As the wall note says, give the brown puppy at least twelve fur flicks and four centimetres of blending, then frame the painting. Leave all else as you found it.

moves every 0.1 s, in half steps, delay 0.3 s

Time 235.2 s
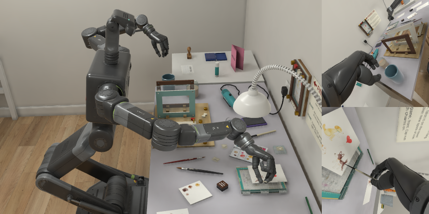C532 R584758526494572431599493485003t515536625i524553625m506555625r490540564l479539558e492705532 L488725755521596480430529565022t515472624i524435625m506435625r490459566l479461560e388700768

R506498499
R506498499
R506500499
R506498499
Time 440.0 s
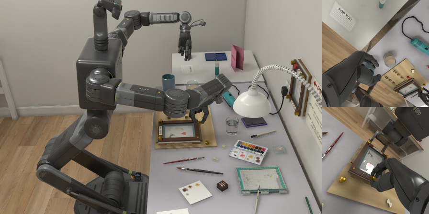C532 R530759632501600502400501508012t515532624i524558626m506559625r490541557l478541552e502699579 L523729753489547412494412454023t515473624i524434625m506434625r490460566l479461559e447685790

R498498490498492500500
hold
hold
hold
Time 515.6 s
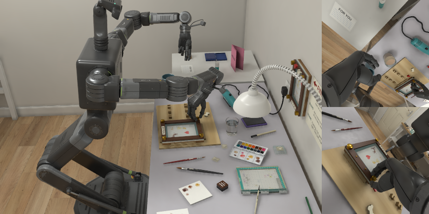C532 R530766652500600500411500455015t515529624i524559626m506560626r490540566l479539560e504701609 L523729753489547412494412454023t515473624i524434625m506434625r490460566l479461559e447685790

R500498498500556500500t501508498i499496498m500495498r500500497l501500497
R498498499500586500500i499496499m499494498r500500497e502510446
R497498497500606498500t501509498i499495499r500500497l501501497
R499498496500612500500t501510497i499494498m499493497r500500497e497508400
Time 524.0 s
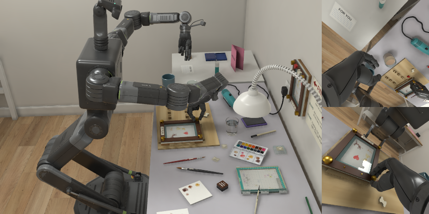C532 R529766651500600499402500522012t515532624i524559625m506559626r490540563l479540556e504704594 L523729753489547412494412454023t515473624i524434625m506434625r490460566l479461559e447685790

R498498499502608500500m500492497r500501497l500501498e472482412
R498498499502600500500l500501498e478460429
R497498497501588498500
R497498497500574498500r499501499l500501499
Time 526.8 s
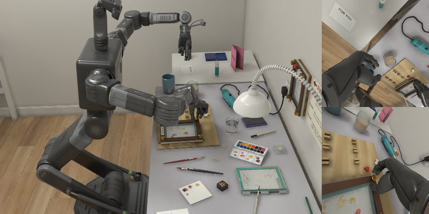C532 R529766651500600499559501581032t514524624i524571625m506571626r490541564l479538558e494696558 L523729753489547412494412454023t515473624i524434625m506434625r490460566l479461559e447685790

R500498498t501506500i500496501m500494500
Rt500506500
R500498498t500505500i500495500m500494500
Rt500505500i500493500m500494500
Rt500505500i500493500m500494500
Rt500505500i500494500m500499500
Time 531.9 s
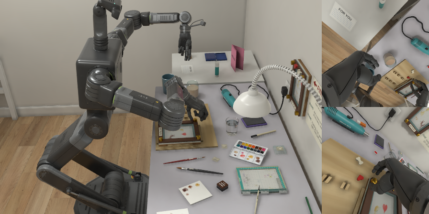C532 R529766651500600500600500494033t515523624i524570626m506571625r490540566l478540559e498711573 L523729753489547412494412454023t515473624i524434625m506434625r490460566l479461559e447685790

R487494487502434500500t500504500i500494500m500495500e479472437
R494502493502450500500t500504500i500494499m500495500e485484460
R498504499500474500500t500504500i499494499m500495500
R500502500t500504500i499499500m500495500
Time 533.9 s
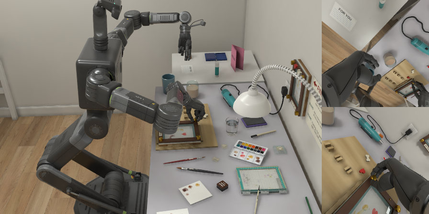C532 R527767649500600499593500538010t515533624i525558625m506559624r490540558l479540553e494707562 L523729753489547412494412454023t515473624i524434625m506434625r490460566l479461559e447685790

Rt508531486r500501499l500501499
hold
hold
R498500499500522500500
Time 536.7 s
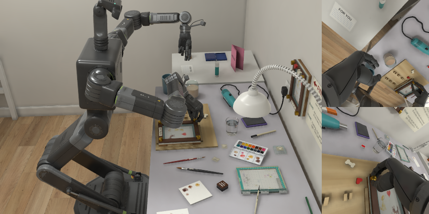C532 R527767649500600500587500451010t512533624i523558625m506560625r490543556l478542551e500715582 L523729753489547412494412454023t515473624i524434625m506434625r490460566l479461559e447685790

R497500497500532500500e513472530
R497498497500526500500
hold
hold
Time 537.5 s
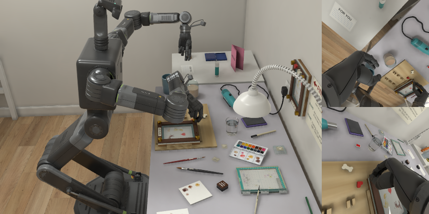C532 R527767649500600500578500438000t526549618i522553623m505555623r490543556l478542551e502711586 L523729753488547412494412454023t515473624i524434625m506434625r490460566l479461559e447685790

Rm500495498
Rt493503498i498492496m500502500r500499502l500499501e505488505
Rt491486504i500505499m501513503r500499504l501499503
Rt490474506i501513500m501521504r500498508l501498507
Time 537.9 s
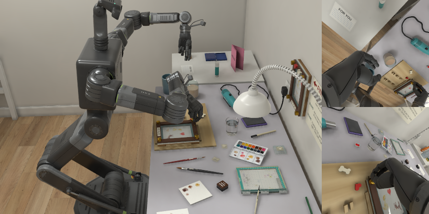C532 R527767648500600500578500438000t525550618i524556625m505548620r490543556l478542551e501712586 L523729753489547412494412454023t515473624i524434625m506434625r490460566l479461559e447685790

R496496501t490472507i501512501m502519504r500499505l500499505
Rt491470506r500500502
Rt492472504r500500502l500500502
Rt492472503l501499502
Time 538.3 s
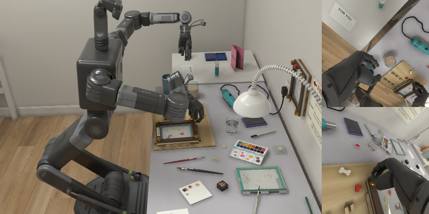C532 R527767649500600500578500437007t520543620i524565625m505564624r490541562l479540556e502710586 L523729753489547412494412454023t515473624i524434625m506434625r490460566l479461559e447685790

Rt493474502l501500502
Rt493477501r500500501l501500501
hold
hold
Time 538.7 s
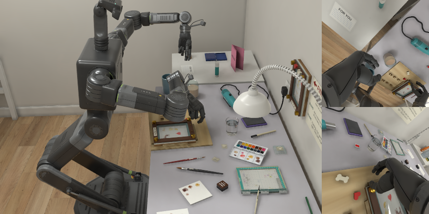C532 R527766649500600500578500437027t516528623i524570626m507571625r490541565l478539558e502710586 L523729753489547412494412454023t515473624i524434625m506434625r490460566l479461559e447685790

Rt496494500
Rt496498500r500499501
Rt496501500
Rt497503500
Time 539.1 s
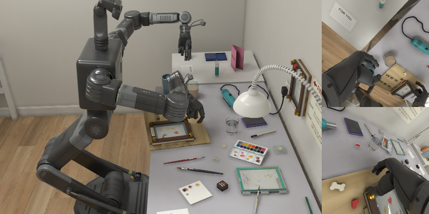C532 R527766649500600500578500437044t514511625i524570626m507571625r490541566l479539559e502710586 L523729753489547412494412454023t515473624i524434625m506434625r490460566l479461559e447685790

Rt497505500
Rt498506499
Rt501507499
Rt503507500
Rt503505500
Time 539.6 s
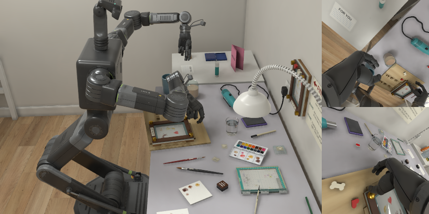C532 R527767649500600500578500438040t511515625i524570626m507571625r490540566l479539559e502710586 L523729753489547412494412454023t515473624i524434625m506434625r490460566l479461559e447685790

hold
hold
hold
hold
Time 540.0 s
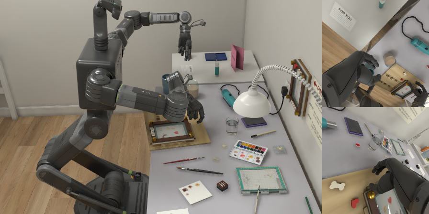C532 R527767649500600500578500438032t514523625i524570626m507571625r490540566l479539559e502710586 L523729753489547412494412454023t515473624i524434625m506434625r490460566l479461559e447685790

hold
R492476502500490500500e506466499
R484460504500478500500e510442491
R475466508500458500500e506448480
R463488510500440500500e499470469
R460496513502432500500e495478462
R460500511500432502500
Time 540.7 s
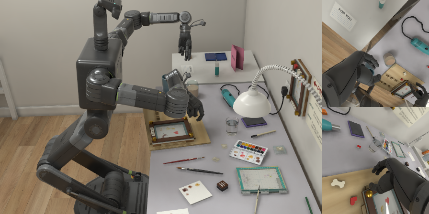C532 R526764649500600500581500442032t514523624i524570626m507571625r490540566l479539559e503704586 L523729753489547412494412454023t515473624i524434625m506434625r490460566l479461559e447685790

R467500510500444500500e492500465
R475498508500458500500e492506473
R484500504500476500500e496504482
R494498501
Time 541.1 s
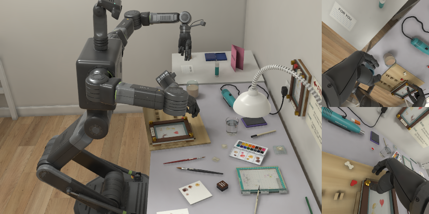C532 R518761652500600500599500486032t514523624i524570626m507571625r490540566l479539559e502699578 L523729753489547412494412454023t515473624i524434625m506434625r490460566l479461559e447685790

hold
hold
hold
hold
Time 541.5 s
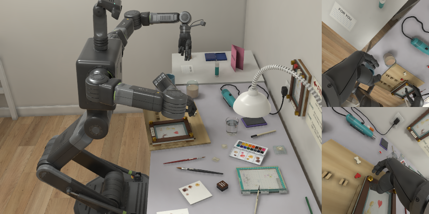C532 R515762654500600499600500506032t514523624i524570626m507571625r490540566l479539559e501699575 L523729753489547412494412454023t515473624i524434625m506434625r490460566l479461559e448685790

hold
R498510499
R498520499t501502500i500499500m500498500
R498522499t501505499i499497499r500500499
R500516498502500500500t500502500i500497500
R500510498t500504500i500495500m500495500
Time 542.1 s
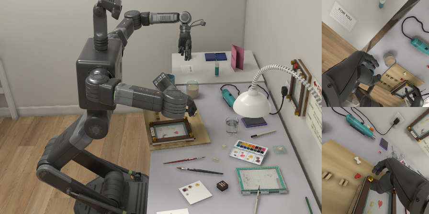C532 R515762654500600499600500506032t514523624i524570626m507571625r490540566l479539559e501700575 L523729753489547412494412454023t515473624i524434625m506434625r490460566l479461559e447685790

R500504498
R498502499t500504500i500495500m500495500
Rt500504500i500495500m500495500
Rt500504500i500495500m500495500
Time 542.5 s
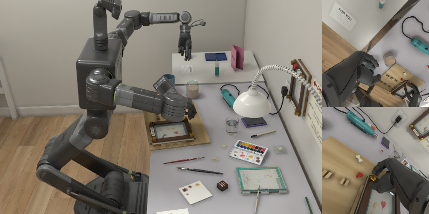C532 R515766654500600500600500506025t515527624i524566625m507568625r490540566l479539559e501703575 L523729753489547412494412454023t515473624i524434625m506434625r490460566l479461559e447685790

Rt500505500i500499500m500495500
Rt500505500m500499500
Rt500503499i499497499m500498499
Rt501508498i499494499m499496498r500501499l500500499
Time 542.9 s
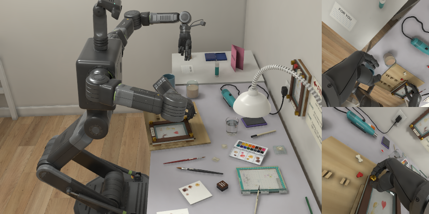C532 R515766654500600500600500506016t515530624i524561626m507561626r490540566l479539559e501703575 L523729753489547412494412454023t515473624i524434625m506434625r490460566l479461559e447685790

R501500498t501513496i499491498m499493497r500500497l500500497
R505500497t501514495i499491497m499492497r500500497
R511500493500502500500t501515495i498491497r500500497l501500497
R517500492500504500500t501516495m500494498r500500497
R522500491500506500500i499493498m500496498r500500497l501501498
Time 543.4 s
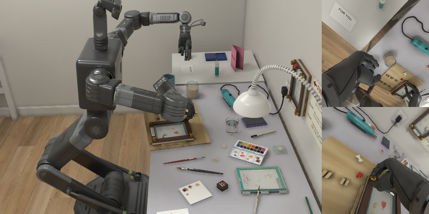C532 R515766654500600500600500506012t515532625i524559626m506559625r490540564l479539557e501703575 L523729753489547412494412454023t515473624i524434625m506434625r490460566l479461559e448685790

R528500489500508498500i499494498m500497499r500500497l500501498
R534500488500508498500i499496499m500499500r500501497l500500498e502492500
R532500488500506498500l500500498
R532500488500506498500r500501498l500501498
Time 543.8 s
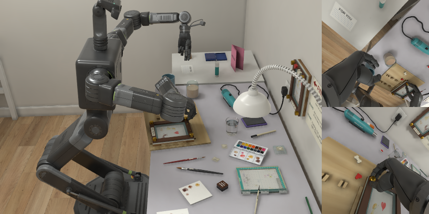C532 R517766654499600500600501504012t515529625i523557625m506556624r490540561l479540555e501703574 L523729753489547412494412454023t515473624i524434625m506434625r490460566l479461559e447685790

R526500490500506498500
R524500490r500501499l500501499
R519500492500504498500r500501499l500501499
hold
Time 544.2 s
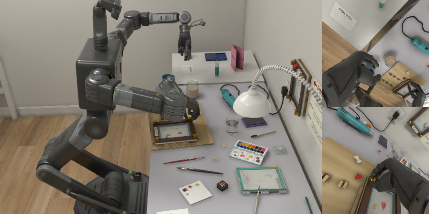C532 R522766652499600500600501500012t515529625i523557625m506556625r490541557l479541552e501702574 L523729753489547412494412454023t515473624i524434625m506434625r490460566l479461559e447685790

Rr499501499
Rt500519494
hold
Rt500514497i500497499m500499500
Rt500505499i500499500m500499500
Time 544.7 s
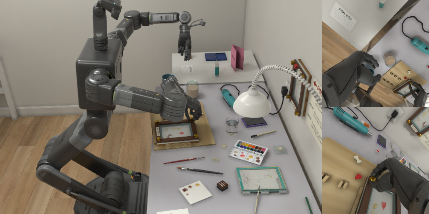C532 R524766652499600500600501498012t515529625i523557625m506556625r490542556l478542551e501702573 L523729753489547412494412454023t515473624i524434625m506434625r490460566l479461559e448685790

R509498496t500499500i500501500m500501500
Rt500499500i500502500m500502500
Rt500500499i500503500m500503500
Rt500501499i500503500m500503500
Rt500499499i500507500m500508500r500499502l500499501
Rt499496499i500511500m500511500
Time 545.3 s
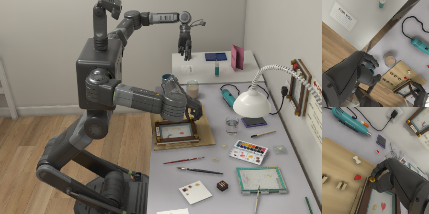C532 R525766651499600500600501498018t515524626i524558625m506557625r490542556l478542551e501702573 L523729753489547412494412454023t515473624i524434625m506434625r490460566l479461559e448685790

Rt499497499r500499506l501498505
Rt499499499m500505501l501499503
Rt500502500l501499505
Rt500504500r500500502l500499504
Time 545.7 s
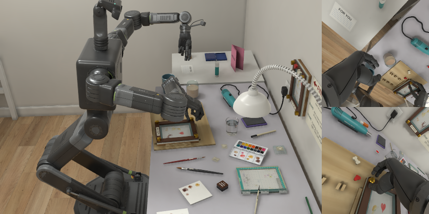C532 R525766651500600500600500497029t515521625i524565625m506565625r490541557l478541552e501702573 L523729753489547412494412454023t515473624i524434625m506434625r490460566l479461559e448685790

Rr500500502
R498498499t500503500r500500502
Rm501501500r500500502l501500501
hold
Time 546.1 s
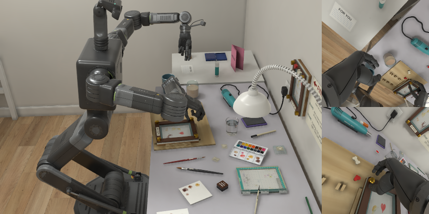C532 R525766651500600500600500497035t515520624i524570625m506570626r490541562l479539557e501702573 L523729753489547412494412454023t515473624i524434625m506434625r490460566l479461559e448685790

Rt500503500
Rr500499501
Rt501503500
hold
Rt501503500
hold
R500494498500498500500i500498500m500498500
R497474503500486500500t501506499m499497499
R494456512500470500500t501511497i500496499m499495498r500501498l500501498
R489462531500438500500t500502500i500499500m500499500r500501500l500501500e496464482
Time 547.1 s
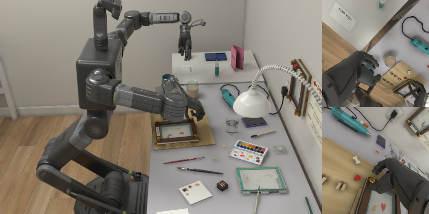C532 R525766651500600500600500498033t515522625i524570625m507571626r490540566l479539559e501702573 L523729753489547412494412454023t515473624i524434625m506434625r490460566l479461559e448685790

R483484549500410500500r500500501l500500501e496470482
R482508547502412500500e497482486
R486522536502432500500e499498496
R492514520502462500500t500499500
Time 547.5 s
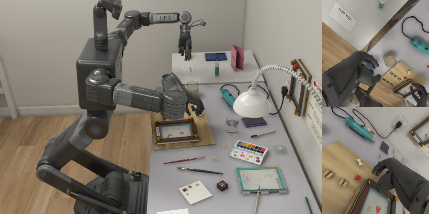C532 R524761653499600500599501513022t516530623i524567625m506567624r490540565l479539558e500697571 L523729753489547412494412454023t515473624i524434625m506434625r490460566l479461559e447685790

hold
hold
hold
hold
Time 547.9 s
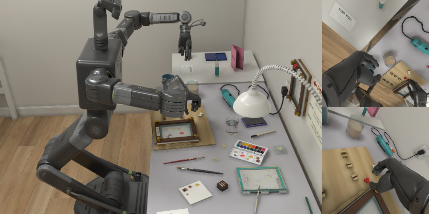C532 R522763663500600499576500565027t515526625i524568625m506568625r490540566l479539560e500695569 L523729753489547412494412454023t515473624i524434625m506434625r490460566l479461559e447685790

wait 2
R498526500
R498552500
R498556499
R500538498t500504500i500497500m500497500
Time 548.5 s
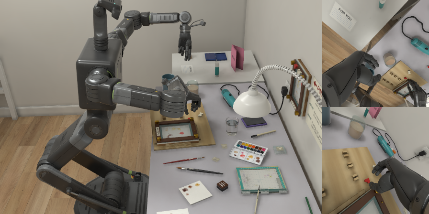C532 R522763663500600500576500565028t515525625i524568625m506568625r490540566l479539560e500695569 L523729753489547412494412454023t515473624i524434625m506434625r490460566l479461559e447685790

R498520499t500506500i500495500m500495500
Ri500495500m500495500
Rt500506500i500495500m500495500
Rt500507500i500495500m500495500
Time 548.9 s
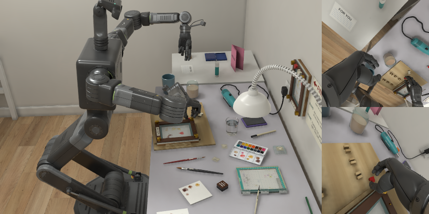C532 R522773663500600500576500565026t515526625i524567625m506567625r490540566l479539560e499702570 L523729753489547412494412454023t515473624i524434625m506434625r490460566l479461559e447685790

Rt501507499i500495500m500495500
Rt501509499i500495500m500495500
Rt501510499i500494500m500495500
Ri500494500m500495500
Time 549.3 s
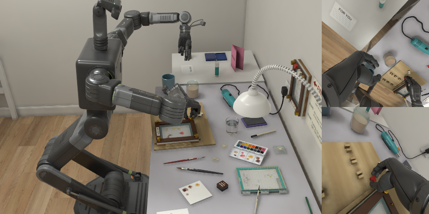C532 R521773663499600500576500565017t514529625i524561626m506561625r490540566l479539560e499702570 L523729753489547412494412454023t515473624i524434625m506434625r490460566l479461559e448685790

Rt501507498m500499499
Rt501511497i499498499m500498498r500500499l500500499
Rt502516495i499497498m499496497r500500497l501500497
R501498498500498500500i499498498
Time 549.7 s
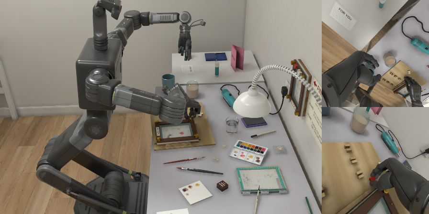C532 R521773663499600500576501565010t514530626i524555626m507556626r490540566l479539560e499702571 L523729753489547412494412454023t515473624i524434625m506434625r490460566l479461559e448685790

R501470496500486500500i499497499m500496499r500500497l501501497
R501442494501474498500t501513497i499495498r500500497l501500497e500442484
R498440490501460498500t500511497i499493498m500494498r500500497l500500498e498422484
R497460486500450500500m499493497r500500497l500500498e497424488
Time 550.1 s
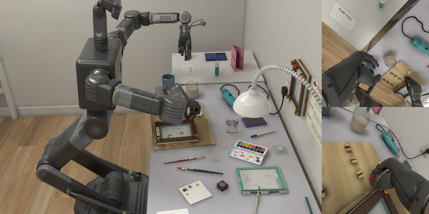C532 R521774663499600500575501566007t515533625i524555626m506555625r490540564l479539557e499702571 L523729753489547412494412454023t515473624i524434625m506434625r490460566l479461559e448685790

R501470485500446502500e496432493
R501474485500446502500t501511497r500501497l500501498
R501476485500446500500
R500486484500446500500
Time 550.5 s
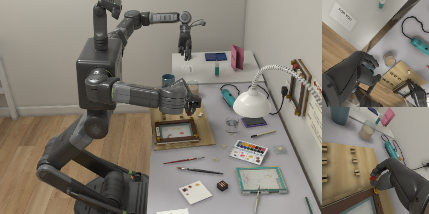C532 R521764661500600499555500583007t514534625i525555626m506556626r490540560l479539555e499689567 L523729753489547412494412454023t515473624i524434625m506434625r490460566l479461559e447685790

R500492482500446500500r500501498l500501498e497530488
R498494482502444500500e498542490
R498494482502436500500e502550501
R497498478500420500500r500502499l500501500e508554517
